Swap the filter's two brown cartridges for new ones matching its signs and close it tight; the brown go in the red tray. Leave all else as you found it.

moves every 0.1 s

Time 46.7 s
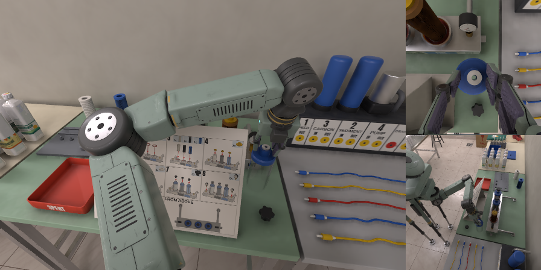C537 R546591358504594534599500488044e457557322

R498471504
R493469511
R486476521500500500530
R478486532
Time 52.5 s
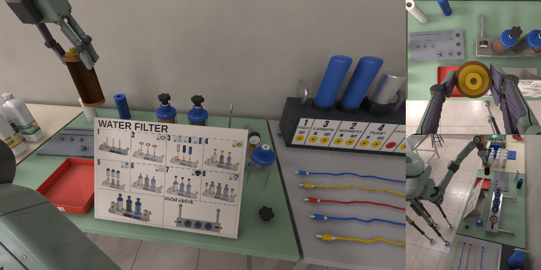C537 R421532367505594534599500487055e428538283

R455529490
R463538492e481520478
R473545494e480524476
R482551495e480526474
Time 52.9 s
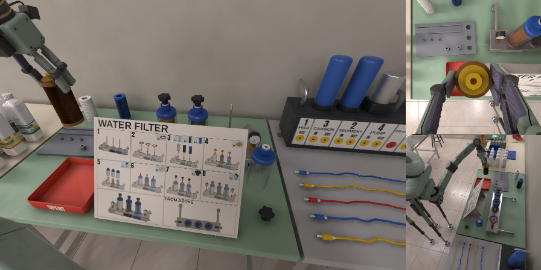C537 R405547363504594534599500488055e421546275

R490554497e482525474
R496553499e485527478
R499554500e486533484
R500555500
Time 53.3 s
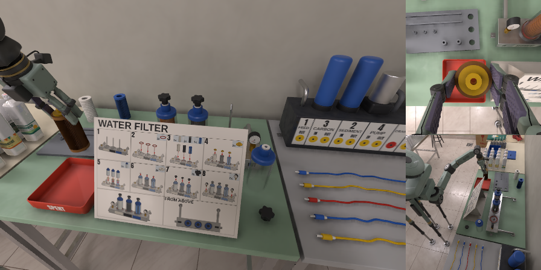C537 R402571363504594534599500488055e413559265

R500552500
R500541499
R501530500
R500517500
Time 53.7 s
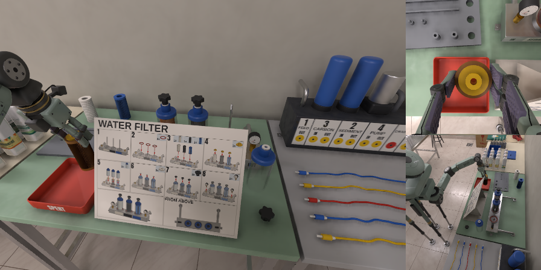C537 R402590363504594534599500488055e411571261

hold
hold
hold
R501509499
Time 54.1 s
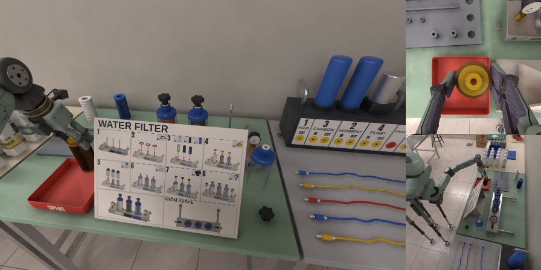C537 R402591363504594534599500488055e410571260

R502519499
R501525500
R500523500
R500521499
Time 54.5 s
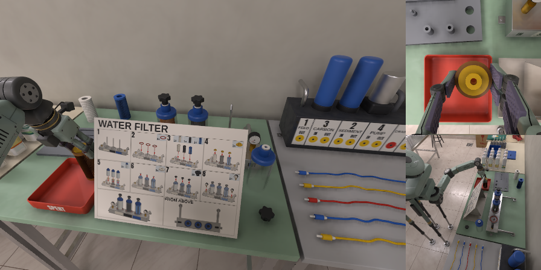C537 R403601362504594534599500488055e410577258

R500518500500500500512
R500510500
hold
hold
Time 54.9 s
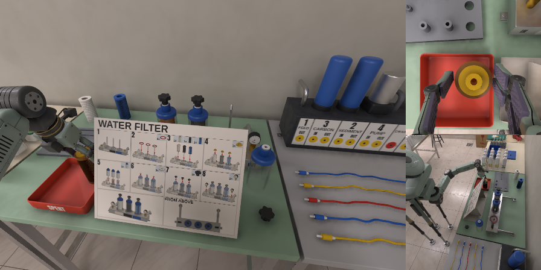C537 R403605362504594534599500488067e410579257

R500497500
R500483500
R500466500
R500452500
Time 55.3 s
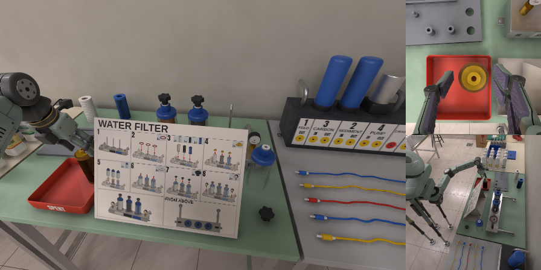C537 R403595362504594534599500488067e410575259

R501445500
R501443500500501501500
R504445500500502501500
R512447501499507503500
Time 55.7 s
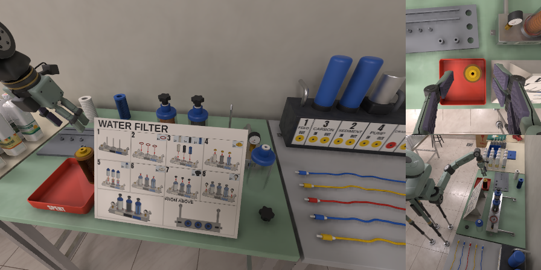C537 R404571362504594534599501485067e413561264

R523451501499513505487
R536463501499521508500
R547474501498528510500
R553488501498533511500
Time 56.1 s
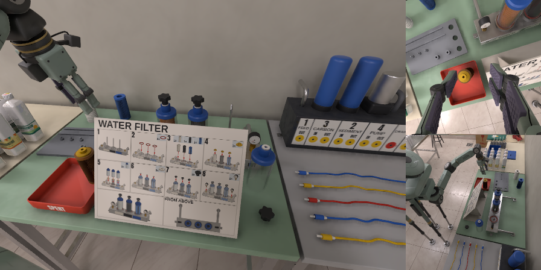C537 R421557363503595530587512452054e417550269

R555497501498534510500e507488506
R556501501497534510500
R556502501497534510500
R557502502497535509500
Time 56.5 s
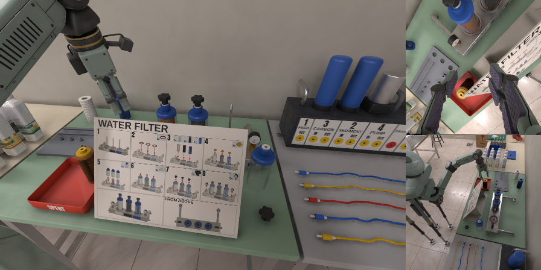C537 R445557363502597525550521416054e421546274

R557502501497535508500
R557501501498535508500
R556502501498535508500
R557502501497536507500
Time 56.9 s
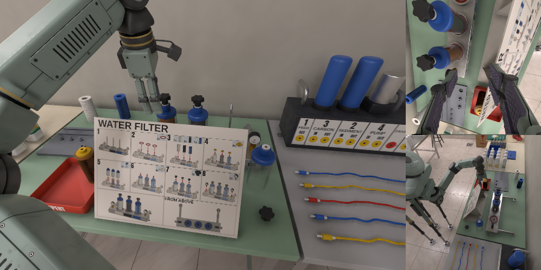C537 R470557364502598520497520402054e426544285

R556502501497535506500
R556502501497534506500
R556502501497534506500
R556502501497535505500
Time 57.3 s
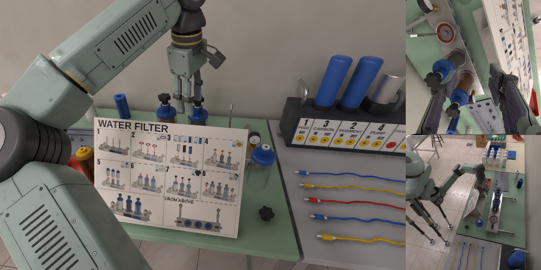C537 R494558365501599515447513416054e436543299

R555501501497535505500
R556501501497536505500
R557502501497535504500
R558502501497536503500
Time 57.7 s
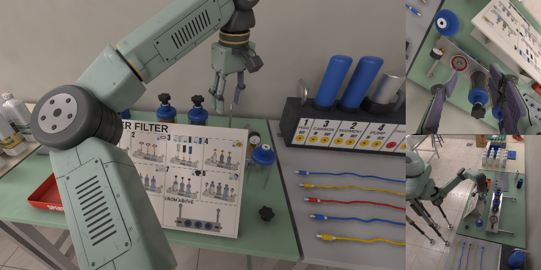C537 R518559365501600509411505454054e451542312

R556502501497536503500
R557502501497536503500
R556501501497535502500e547497519
R556501501497536501500e548495514
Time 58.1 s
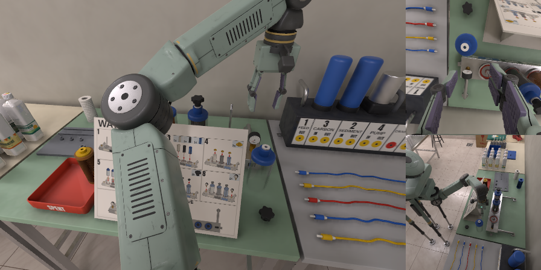C537 R543559366500600503400500506054e472541323

R553502501497534501500e547495510
R545501501498528500500e541496507
R533501501499521500500e530497504
R516500501500511499500e515499502
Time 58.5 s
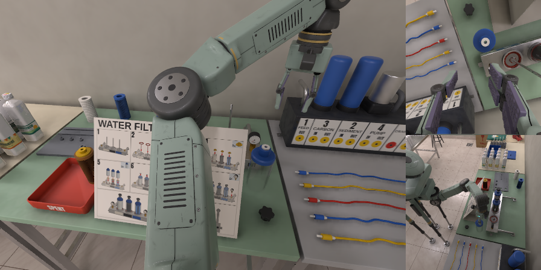C537 R560560366499600500410499543054e489540326

R505500501500503499500e503499500
Re499500500
hold
hold
B501502500
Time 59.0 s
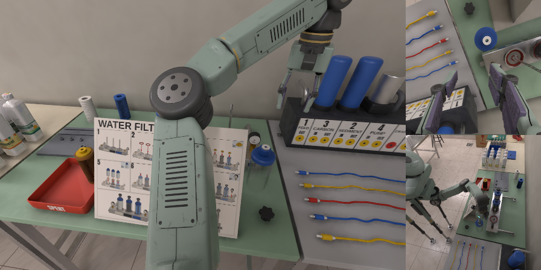C537 R560560366500600500410500544054e490540326

B502506500
R499500500 B504511500
B505515500
B507519500
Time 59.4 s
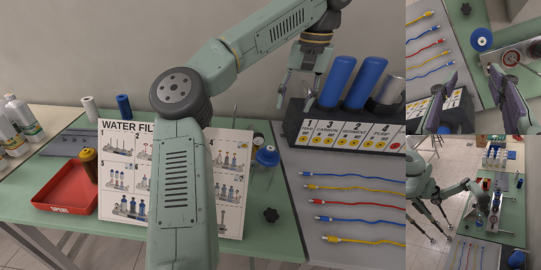C537 R560560366500600500410500544054e490540326

B509523500
B510527499
B511531499
B512534499
